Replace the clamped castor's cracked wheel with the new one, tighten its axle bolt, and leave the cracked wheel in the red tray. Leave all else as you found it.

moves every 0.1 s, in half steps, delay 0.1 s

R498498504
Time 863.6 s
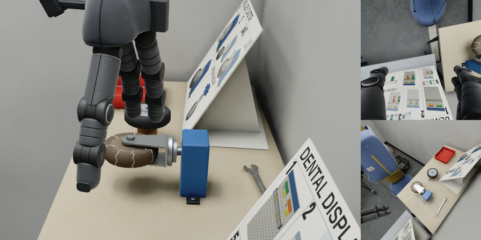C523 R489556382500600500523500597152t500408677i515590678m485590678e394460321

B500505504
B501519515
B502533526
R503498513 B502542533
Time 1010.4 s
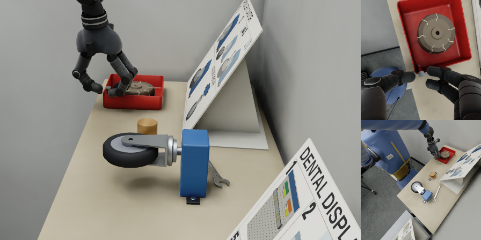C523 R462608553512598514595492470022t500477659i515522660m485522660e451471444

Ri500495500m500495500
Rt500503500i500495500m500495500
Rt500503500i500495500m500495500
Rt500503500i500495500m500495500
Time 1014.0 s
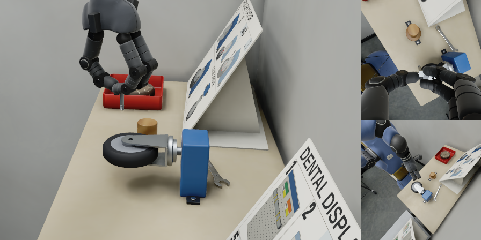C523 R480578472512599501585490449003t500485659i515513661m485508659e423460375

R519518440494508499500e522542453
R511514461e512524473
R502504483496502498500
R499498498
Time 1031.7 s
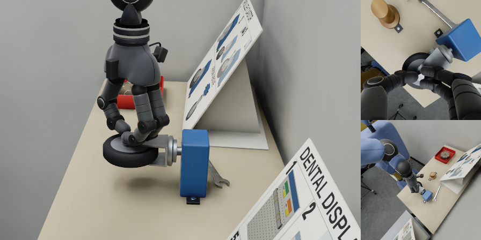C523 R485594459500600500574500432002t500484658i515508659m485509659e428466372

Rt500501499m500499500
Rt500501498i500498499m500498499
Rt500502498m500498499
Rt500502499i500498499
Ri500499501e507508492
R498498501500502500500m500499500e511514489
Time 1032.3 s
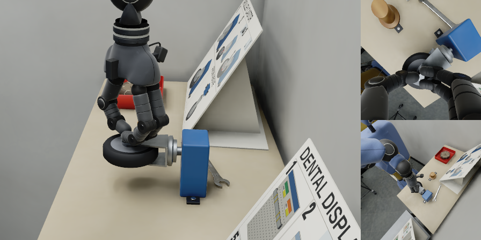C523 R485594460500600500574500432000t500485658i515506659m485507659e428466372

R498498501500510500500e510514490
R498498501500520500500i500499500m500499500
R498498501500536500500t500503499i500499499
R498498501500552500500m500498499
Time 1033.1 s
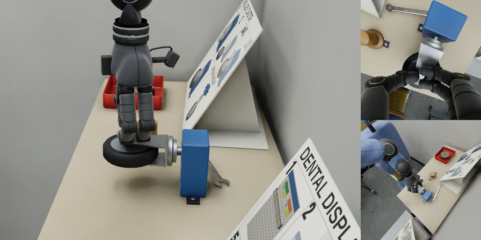C523 R485594460500600500523500403000t500486658i515505659m485506659e432471368

R498498501500598500500e514518489
R498498501500598500500
R496500501500598500500e511518489
R496500501500600500500
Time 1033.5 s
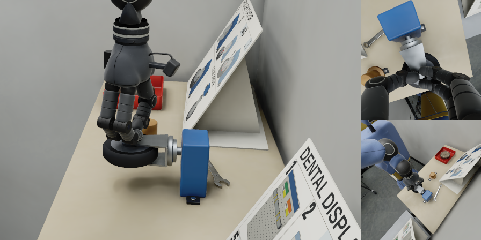C523 R485594460501600500452501412000t500486658i515505659m485506659e434474366

R496500501501598502500e510518490
R496500501501598502500
R496498501500598500500
R497500502500598500500e512516493
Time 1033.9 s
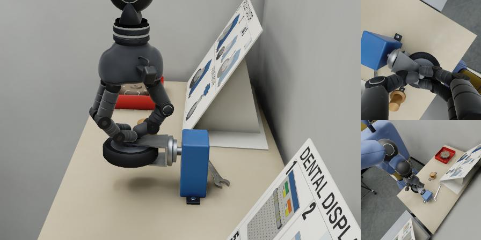C523 R485594459501600501405501468000t500485658i515505659m485505659e436477364

R495500504500598500500
R495498504500598500500e512516493
R497500502501598502500
R495500504501598502500e511516494
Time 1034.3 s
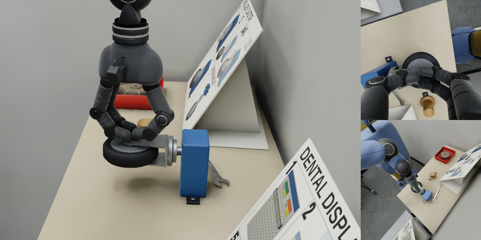C523 R485594459501600500408501540000t500485659i515504659m485505658e438480362

R495500504500596500500
R495500504500596500500e509514495
R495500504500598500500
R496498505500598500500
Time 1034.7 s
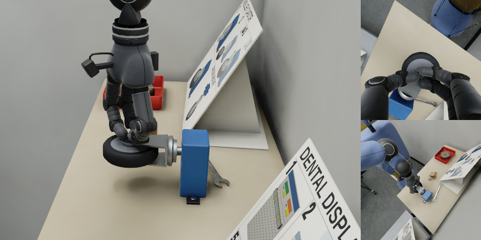C523 R485594459501600500459500591000t500485659i515504659m485505658e440483361

R496500505501598502500e511516494
R496500505501596502500
R496498505500598500500e509514495
R498500504500598500500
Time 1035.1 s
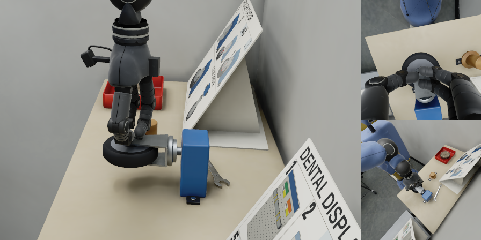C523 R485594459501600500531500595000t500485659i515504659m485505658e442486360

R498500504500596500500e511516494
R498500504500598500500
R498498504500596500500e509514495
R499498506501566502500
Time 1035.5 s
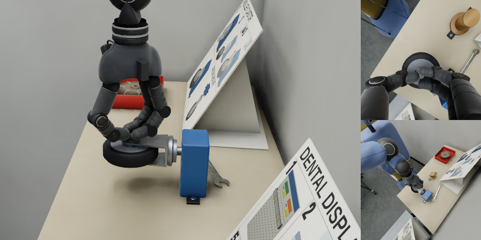C523 R485594459501600500587499550000t500485659i515504659m485505658e444488359

R499500506500526500500
hold
hold
hold
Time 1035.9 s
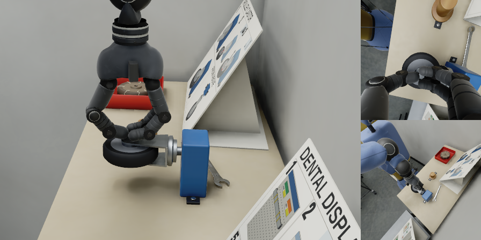C523 R485594459501600500598499521000t500485659i515504659m485505658e445489359

Rt500502499i500503500m500502501
Rt500497500i500509501m500509502
Rt500494500i500514501m500514502
Rt500493501i500512501m500513501
hold
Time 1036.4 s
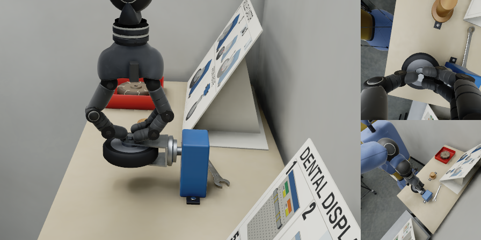C523 R485594459501600500598500522011t500481659i515514660m485515660e445489359

Rt500498500
Rt500499500
R498496501500498500500i500501500
R498494501500490500500e488484501
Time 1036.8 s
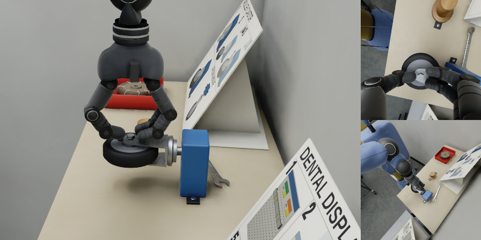C523 R485594459501600500598500522019t500478659i515519660m485520660e445489360

R497492502500480500500e476466508
R495492504500462500500e476470508
R497496502500442500500e487486503
R500498500500426500500
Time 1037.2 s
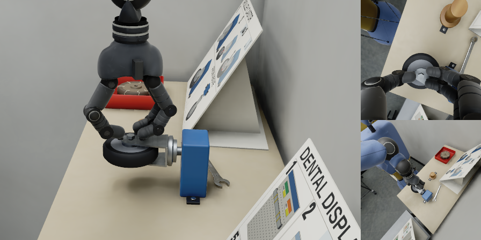C523 R485593460500600500590500543019t500478659i515520660m485520660e441484361

R500498500500412500500e493492500
R498498501499404498500
R497496502499402498500e491488502
R497496502500406500500
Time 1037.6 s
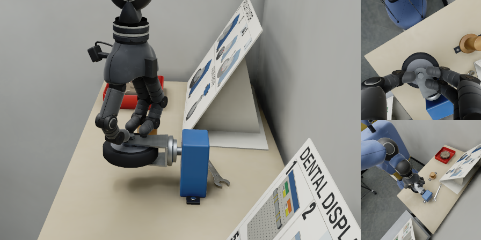C523 R485593459501600500545500590019t500478659i515520660m485520660e440481362

R497498502500408500500e493492500
R498498501500410500500e499504496
R498496501499408498500
R498498501499404498500
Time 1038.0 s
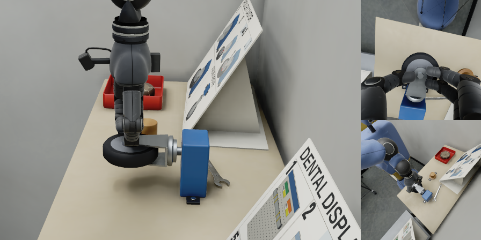C523 R485593459500600500477500597019t500478659i515520660m485520660e438480363

R497498502500402500500e494490502
R497498502500402500500
R497496502499404498500e491488505
R498498501499404498500
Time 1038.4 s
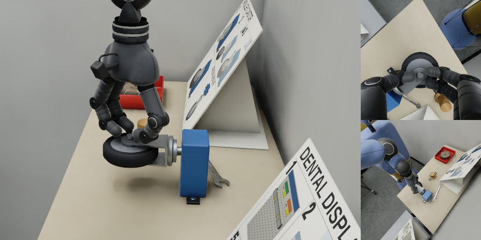C523 R485593459500600500418500557019t500478659i515520660m485520660e437478363

R498498501500402500500e491490505
R498498501500404500500
R497496502500404500500e489488506
R497496502499402498500
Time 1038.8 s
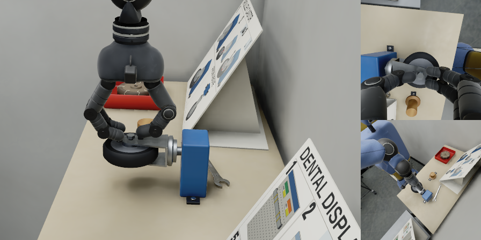C523 R485593459500600500401500488019t500478659i515520660m485520660e435475365

R500498503499402498500e490486507
R500498503500402500500
R498496501500402500500e489488506
R498498501502402499500
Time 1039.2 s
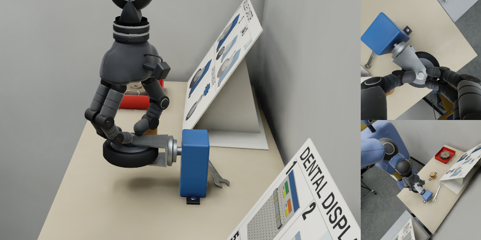C523 R485593459500600500435500424019t500478659i515520660m485520660e433472367

R497498502502404499500e488486507
R497498502500404500500
R497496502499404498500
R498498501499404498500e489488509
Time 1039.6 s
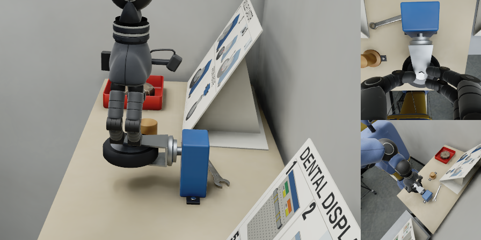C523 R485593460500600500501500400019t500478659i515520660m485520660e430468370

R497498500500402500500
R497500502500402500500e490486510
R498502501500418500500
R498500501499456498500
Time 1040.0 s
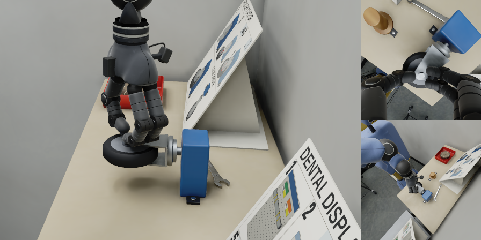C523 R485594459500600500567500426019t500478659i515520660m485520660e428465372

hold
hold
Rt500503500i500497500m500498500
Rt500506500i500495500m500495500
Ri500495500
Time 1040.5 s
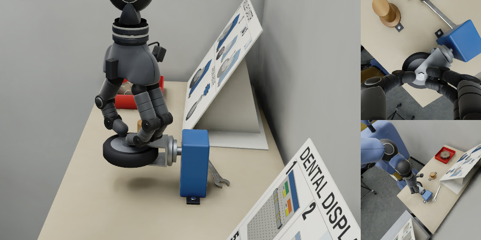C523 R485594459500600500575499434018t500479659i515519660m485520660e427464373

Rt500504500i500495500m500495500
Rt500503500i500495500m500495500
Rt500503500i500495500m500495500
Rt500499500i500495500m500495500
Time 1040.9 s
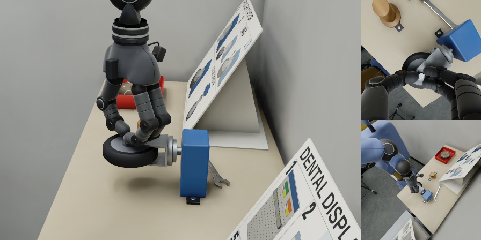C523 R485594459500600500575499434007t500484659i515513660m485514660e427464373

Ri500495500m500495500
Rt500501499i500500499m500501500
Rt500504498i500499499m500499499
Rt500505498i500499499e512516486
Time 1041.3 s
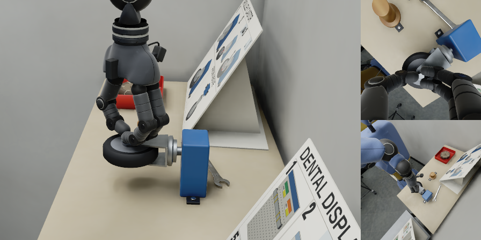C523 R485594459500600500575499434002t500485659i515509660m485510660e427464373

R497498502500506500500
R498500501500516500500
R500498500500532500500
R500498500500546500500
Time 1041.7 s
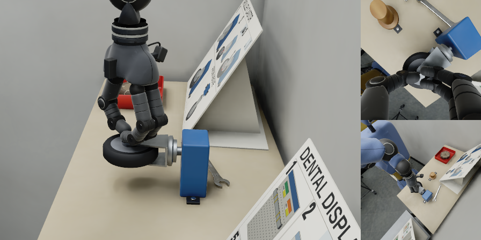C523 R485594460500600500569499428000t500487658i515508659m485509659e429466372

R500500500500568500500e510514487
R498500501500586500500
R498500501501598502500e513520485
R500500500501600502500
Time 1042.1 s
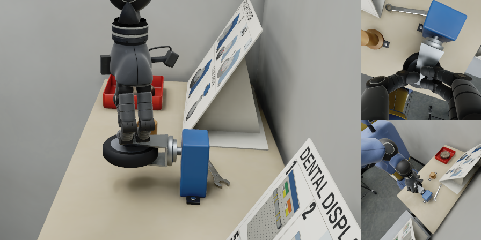C523 R485594460500600500522500403000t500487658i515507659m485509659e431469370

R497498500500600500500
R497500500500600500500e513518487
R497500500500598500500
R497500500498598501500e514518489
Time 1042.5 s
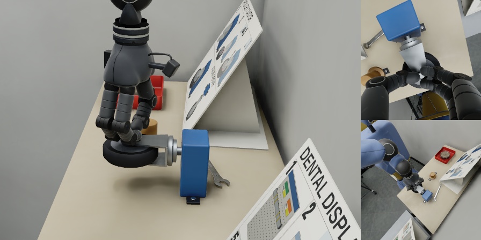C523 R485594460500600501451501413000t500486658i515507659m485509659e433472367

R497500500500600500500
R496500501500602500500e510518487
R494500499500600500500
R494500499500596500500e511516489
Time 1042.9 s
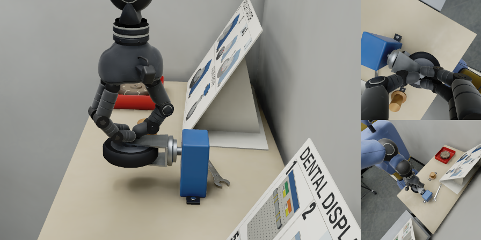C523 R485594460501600500405501469000t500486658i515507659m485509659e435475365

R496500501501594502500
R496500501501596502500e511518491
R496500501500596500500
R494498502500594500500e510516493
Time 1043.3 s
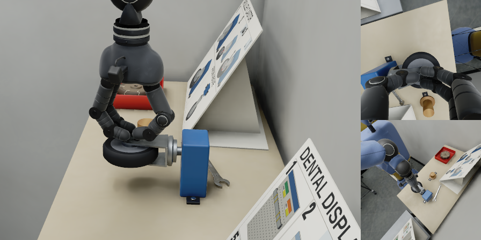C523 R485594459501600500408500538000t500486658i515507659m485509659e437478363

R494500502501596502500
R495500504500596500500e512516493
R495500504498596501500
R496500505500594500500e511514494
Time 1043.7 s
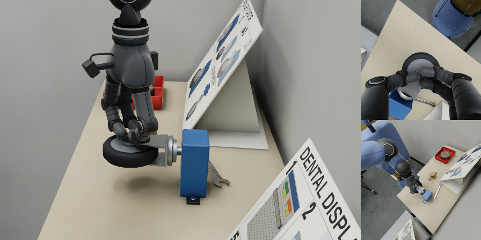C523 R485594459501600500455500589000t500486658i515507659m485509659e439481362

R496500505500596500500
R496498505500596500500e510516493
R498500504501594502500
R498500504500596500500e510514493
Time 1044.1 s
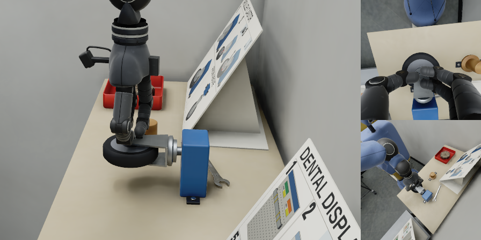C523 R485594459501600500524500597000t500486658i515507659m485509659e441484361

R498498504500596500500
R499498506500594500500e510514493
R499500506500596500500
R500500503500596500500e508514494
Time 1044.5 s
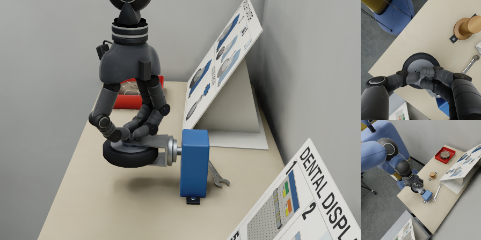C523 R485594459500600500581500558000t500487658i515507659m485509659e443486360

R500500503500566500500
R500498503500530500500
Rm500499500
hold
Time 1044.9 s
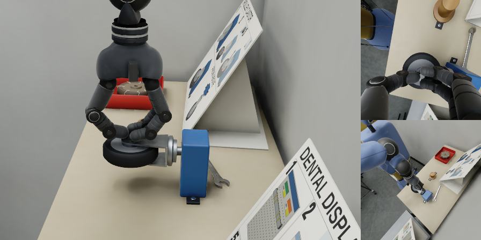C523 R485594459500600500597500523000t500487658i515507659m485509659e444488360

hold
Rt500501500i500502500m500502500
Rt500497501i500507501m500507501
Rt500493501i500511501m500511501
Rt500492502i500511501m500510501
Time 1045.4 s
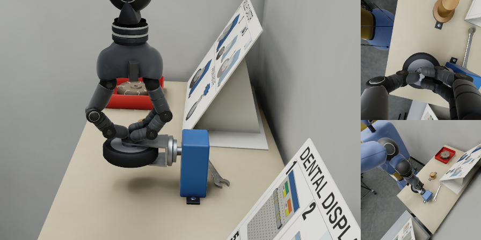C523 R485594459500600500597500523003t500486658i515511659m485512660e444488360

Rt500494500
Ri500503500
hold
hold
